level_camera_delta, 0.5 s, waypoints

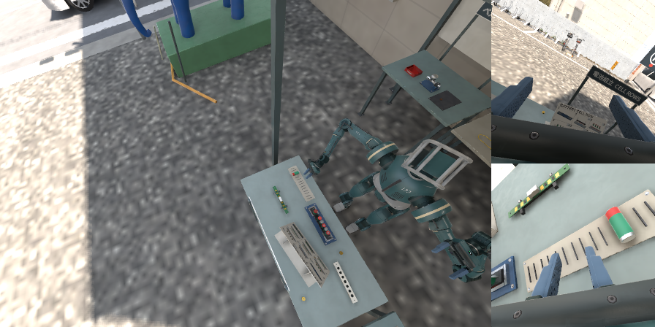R 321 1651 669, -61 70 -36, -20 31 93, 35. L 751 1097 -1, -89 7 -44, -44 -28 85, 110. Base. Camera 1743, -11 89 44, 99 12 0

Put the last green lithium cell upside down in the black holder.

R471536573527484534500 L500500500 B500500500
